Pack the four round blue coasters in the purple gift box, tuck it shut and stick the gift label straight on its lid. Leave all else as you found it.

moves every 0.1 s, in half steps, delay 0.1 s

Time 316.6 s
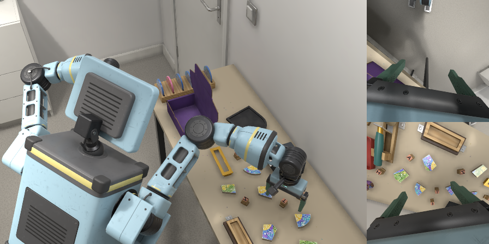C546 R575827468501600500417501556110e504771499 L416828588501600501417500556110e339784590

hold
B500501499
B501503497
B502507494
B503510491
B504513488
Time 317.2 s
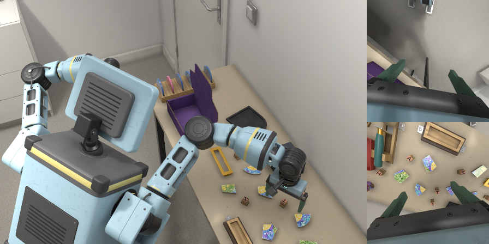C546 R574827467501600500418500557110e503771499 L417828589501600501418500557110e340784593

B505517486
B505520483
B506522480
B507525478
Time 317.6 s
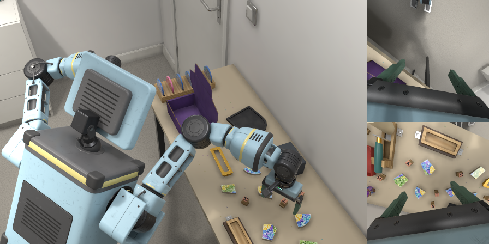C546 R569827465501600500421500561110e499771500 L417828594501600501421500561110e341784602

B508528476
B509530473
B510532471
B510534470
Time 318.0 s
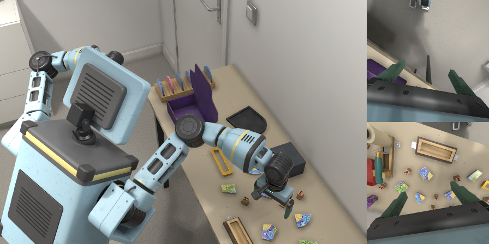C546 R561827461501600500425501567110e494771502 L420828601501600501426500567110e344784616

B511535469
B511537467
B512538466
B512539465
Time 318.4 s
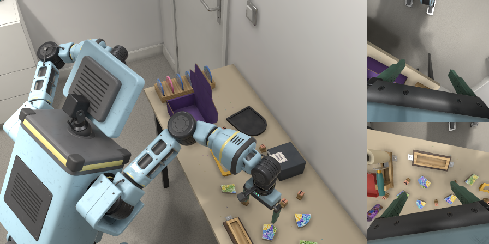C546 R551827458501600500432500573110e488771505 L423828611501600501432500574110e350784633

B512539465
B512539465
B512539465
B512539465
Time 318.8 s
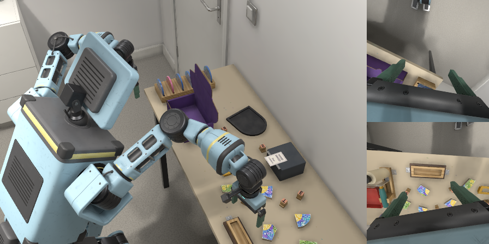C546 R540827456501600500439500579110e483771508 L427828620501600501439500579110e355784646

B511539466
B511538467
B511536467
B511535468
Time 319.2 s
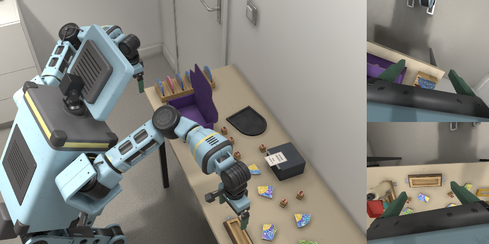C546 R527827454501600500449501586110e475771513 L434828630501600500449500586110e366784667

B510533470
B509531472
B509529474
B508527476
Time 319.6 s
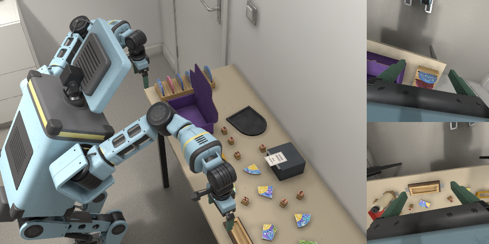C546 R518827454501600500456501590110e472771516 L439828637501600500456500590110e373784676

B507525479
B506522481
B505519483
B504515486
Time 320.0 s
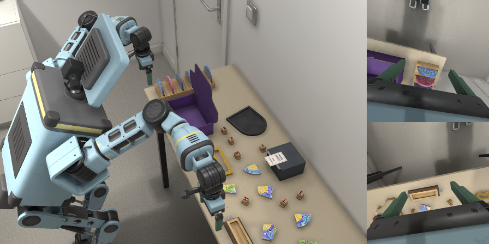C546 R510827455501600500462501593110e468771520 L444828643501600500462500593110e382784688

B504512489
B503509492
B502506495
hold
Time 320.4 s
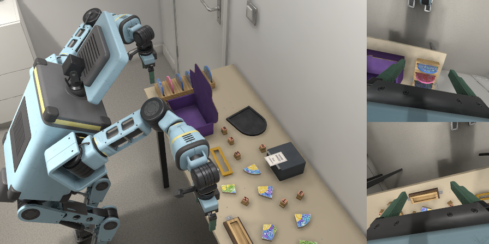C546 R507827455501600500465501594110e467771521 L446828644501600500465500594110e385784691

hold
hold
hold
L502500501501502498500
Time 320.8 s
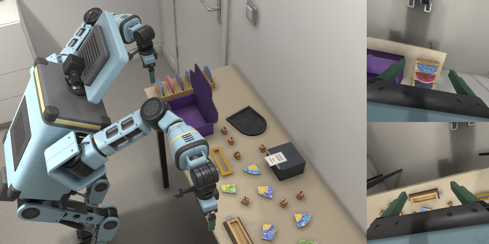C546 R506827455500600500465501594110e467771522 L447828645501600500465500594110e385784691

L507502499500504496500
L513502500499506493500
L518504500498510490500
L523504498497514487500
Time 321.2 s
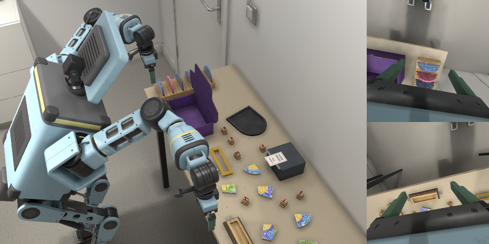C546 R506827455500600500465501594110e467771522 L448828645504600500468501595110e385785692

L530504497497516483500
L537504498499520479500
L538504499500524478500
L543500499500526473500
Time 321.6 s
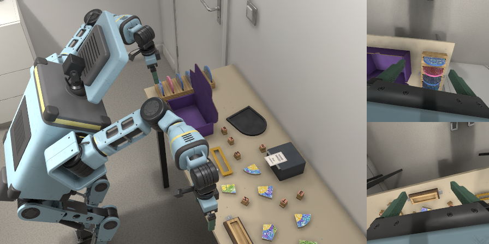C546 R506827455500600500465501594110e467771522 L454829644515599498480505598110e385787692

L547496499502528470500
L552494499506532467500
L556490499507536463500
L558486500512538459500
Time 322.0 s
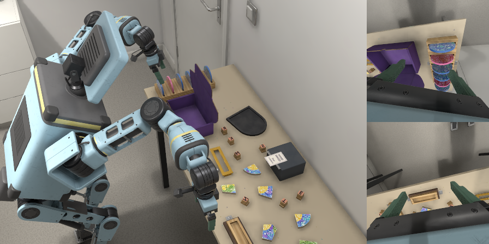C546 R506827455500600500465501594110e467771522 L464829644535594494503505600110e384790694

L558478500515540456500
L556472499519540454500
L555466497523542451500
L553462498528544449500
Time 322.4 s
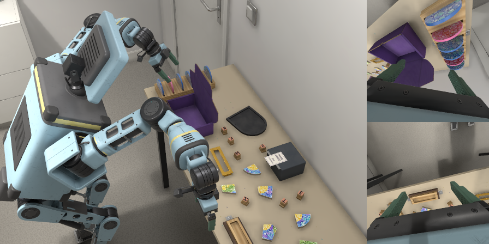C546 R506827455500600500465501594110e467771522 L478823644563577488535486593110e382796696

L547454499534544446500
Re499500502 L542448497540542444500e487528509
L534442495545542442500e487532507
L526438493550540438500
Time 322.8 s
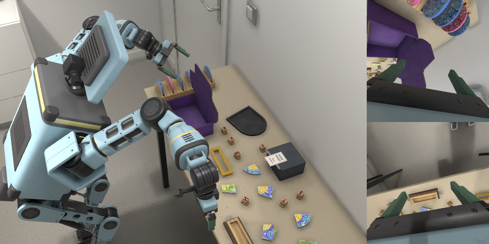C546 R506827455500600500465501594110e467771522 L487815643582554482548452573110e380799697

L518432491556538434500
L507430486561536432500e480524508
L496426478567534429500e480526508
L482426469573534423500e481522506
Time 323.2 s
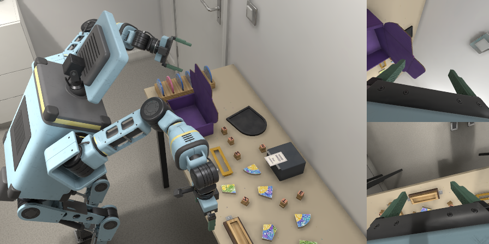C546 R506827455500600500465500594110e467771522 L491800641594521471530410532110e376804699

L467424459577532418500e478516507
L451432446580530417500e485510503
L441444434579530419500
L435460425578530421500
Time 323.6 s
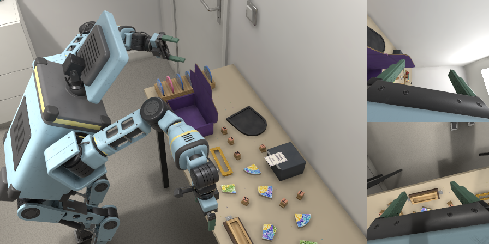C546 R506827455500600500465501594110e467771522 L484785632586488451473407477110e373807700

L429480419576532426500
L424496419574532430500
L424514424572534433500
L428534430572534438500
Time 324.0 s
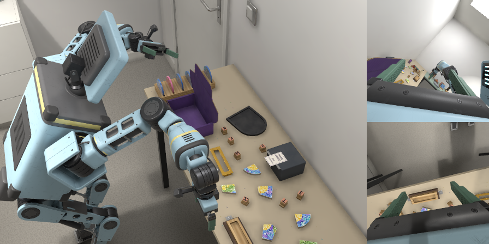C546 R506827455500600500465500594110e467771522 L469780616561481424424460449110e372807700

L431550441572534442500
L438564455572534447500
L446574470570534450500
L452580485570532455500
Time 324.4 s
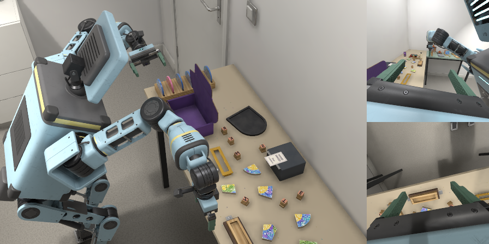C546 R506827455500600500465501594110e467771522 L454790603535505407409523467110e373803699

L462584501569532457500
L470584516570532459500
L478582529567528465500e506486496
L485576542565526468500e507486495
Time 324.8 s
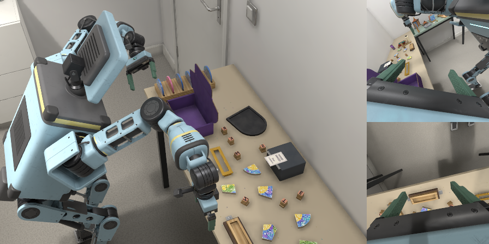C546 R506827455500600500465501594110e467771522 L445810604520548415423561516110e374798699

L493568553565526473500e506484496
L501558561565524474500e506484496
L505548565560520479500e504484497
L507540566556518482500
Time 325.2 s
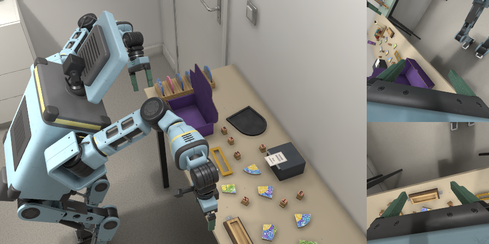C546 R506827455500600500465501594110e467771522 L444824616521578441443558557110e375795698

L509530567554516482500
L510522568550512485500
L511512566547510488500
L510506564543508490500
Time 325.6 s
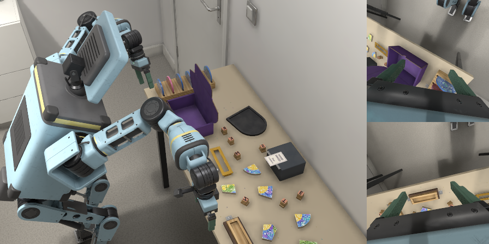C546 R506827455500600500465501594110e467771522 L446829628526591468455541580110e375792698

L509502558539508493500
L510496552535506493500
L508494547530504493500
L506494541527502496500
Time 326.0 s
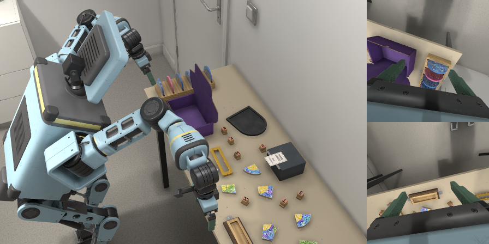C546 R506827455500600500465501594110e467771522 L448829642532595496463516591110e375789697

L505492534522502496500
L504492527518502496500
L503494520514500498500
L503496513509500500500
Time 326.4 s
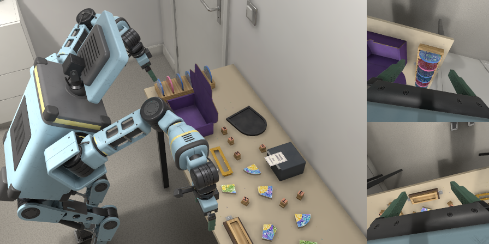C546 R506827455500600500465501594110e467771522 L449828649535593509464504593110e375788697

hold
L499500502
hold
hold
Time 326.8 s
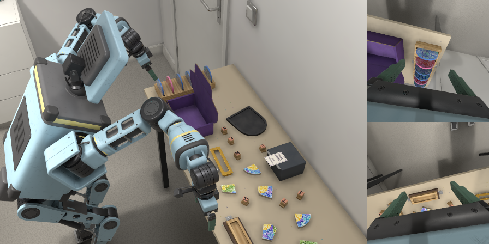C546 R506827455500600500465501594110e467771522 L450828650535593513464500593110e375788696

R497492436470502507500 L510532503501500498494
R495478372440504517500 L519566507
R496456357426502523500 L522584509
R500434372422498526500 L522576509
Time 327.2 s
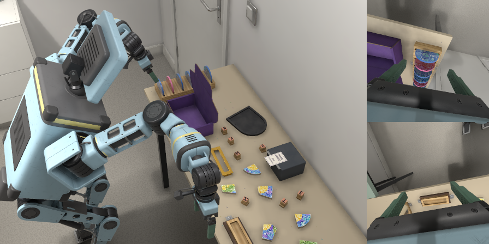C546 R505824438492596473466523591110e471780519 L452837651535593514464500593104e377793697

R504410399421494527500e519562498 L512546506
R509394424422492530460e514562503 L504516502
R520382456421492532460e511566510
R532376485422490534460
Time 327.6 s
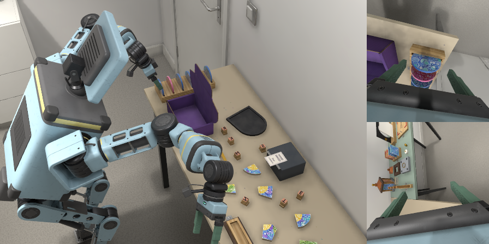C546 R506804418477563426453559565102e475793519 L454845652535593514464500593104e378796697

R544374515424490535460
R550376543424490535460
R558384572424492535469
R560392593425492534500
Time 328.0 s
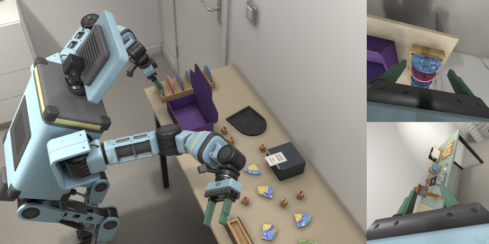C546 R514781421473516405435569530051e476804520 L454845652535593514464500593104e378796697

R558408610428494531500
R557422623432494528500
R554438633435496526500e492552507
R548450639437498522500e491546504
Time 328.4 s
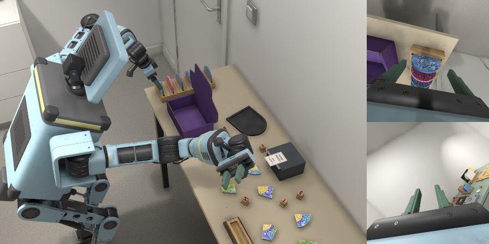C546 R527762443481461410418557492035e475818521 L454845652535593514464500593104e378796697

R542462642439498518500e492546498
R536472646440500517500e492544494
R530484650440500512500e492540494
R522494652439500510500
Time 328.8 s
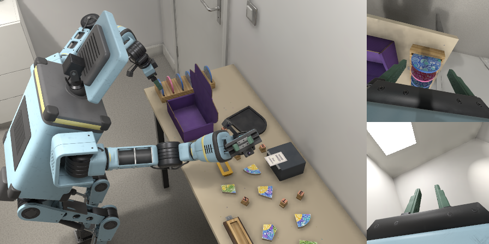C546 R537753472491424435411535470035e473827521 L454845652535593514464500593104e378796697

R514502653441502506500
R509512655440502503500
R501520653439502501500
R495530652439502496500
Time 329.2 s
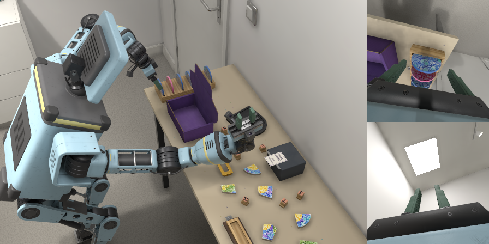C546 R541753505497404473410514460035e472834519 L454845652535593514464500593104e378796697

R486538652437502493500
R480546647434502489500e500512482
R472558643432502484500
R465568639430502478500
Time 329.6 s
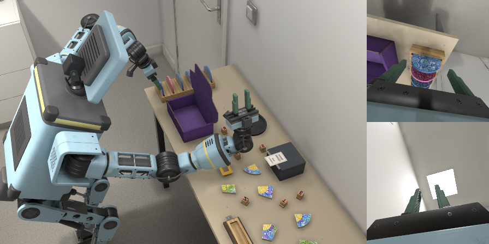C546 R539762541492403525409497458035e471838515 L454845652535593514464500593104e378796697

R460580628426500474500
R457586611424500468500
R459590585424500464500
R464592558423498461500
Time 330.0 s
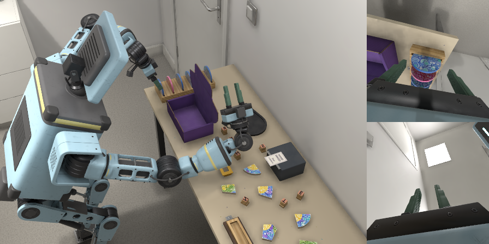C546 R532777564479427565408492461035e472837509 L454845652535593514464500593104e378796697

R473588527424498459500
R481582502425500458500
R492570471428500457500
R503556450432500461500
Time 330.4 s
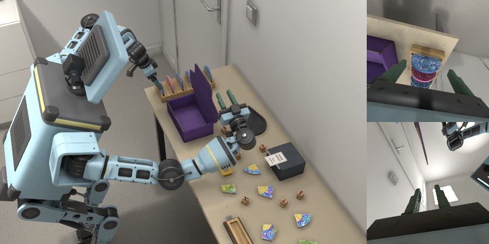C546 R527796572465480592407497464035e475828499 L454845652535593514464500593104e378796697

R505532460456502476500
R501510485
R500502500496498498500
hold
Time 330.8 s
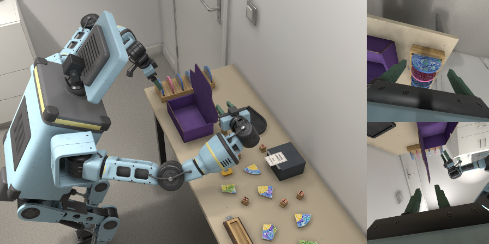C546 R526803565465517592407502465035e477820492 L454845652535593514464500593104e378796697

hold
hold
hold
R499498502
R498498504
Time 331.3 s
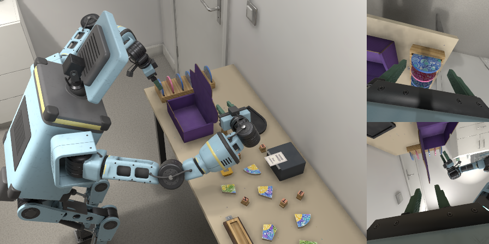C546 R527803565465518592407502464035e477819493 L454845652535593514464500593104e378796697

R499500502
hold
hold
hold
L509524500500498500500
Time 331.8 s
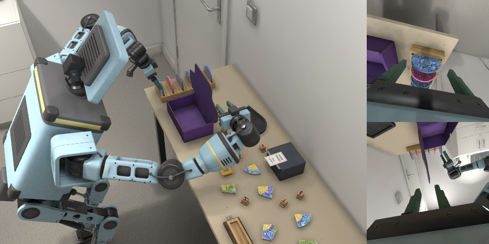C546 R526803566465518592407502464035e477819493 L454845652535593514464500593104e378796697

L515546501
L515548501500498500500
L512536499500498500494
L507522499
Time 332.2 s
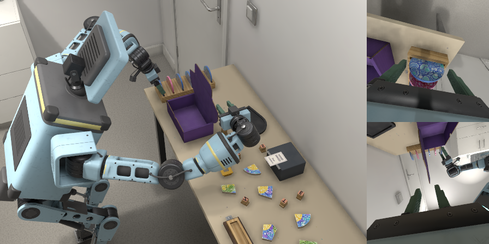C546 R527803566465518592407502464035e477819493 L457853652535593514463500593104e380799697

L504512500
L502504501
L500502500
L500500500500500500486
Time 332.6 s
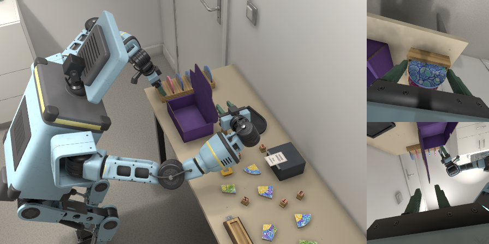C546 R526803566465518592407502464035e477819493 L458855652535593514463500593098e381800696

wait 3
L500500500500500500495
hold
hold
L500458500500500500506
L501414498e495458497
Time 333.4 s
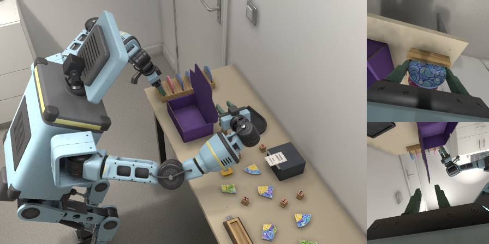C546 R526803566465518592407502464035e477819493 L458856652535593514463500593089e381800696

L507396490e505448491
L515408479e522454482
L534438455498502508500e557466468
L550470431495502515500e585474451
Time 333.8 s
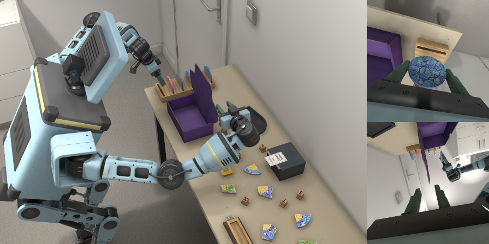C546 R526803566465518592407502464035e477819493 L459837650535593514463500593089e383791694

L560492421493500519500e596480439
L562498417492500521500e592486433
L560500416490502520500e590492424
L557502414490502520500
